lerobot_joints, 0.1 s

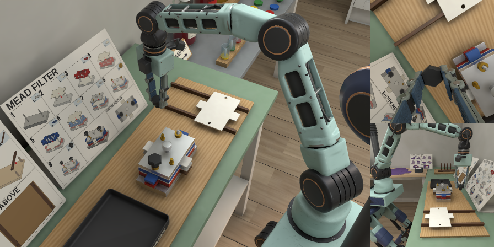R joints 23 35 32 76 -18 74 -75, 590 -25 947, -1 0 -100, -100 10 1, 35. Torso joints 240. Base. Camera -52 665 1824, 42 -54 -73, -79 -62 1
{"j1.pos": 23.0, "j2.pos": 35.1, "j3.pos": 32.3, "j4.pos": 76.1, "j5.pos": -18.4, "j6.pos": 74.4, "j7.pos": -74.9, "grip.pos": 25, "t1.pos": 239.7, "forward.pos": 0.0, "left.pos": 0.0, "turn_left.pos": 0.0}

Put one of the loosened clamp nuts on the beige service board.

{"j1.pos": 19.2, "j2.pos": 36.0, "j3.pos": 25.5, "j4.pos": 78.1, "j5.pos": -15.7, "j6.pos": 69.0, "j7.pos": -49.9, "grip.pos": 0, "t1.pos": 239.7, "forward.pos": 0.0, "left.pos": 0.0, "turn_left.pos": 0.0}
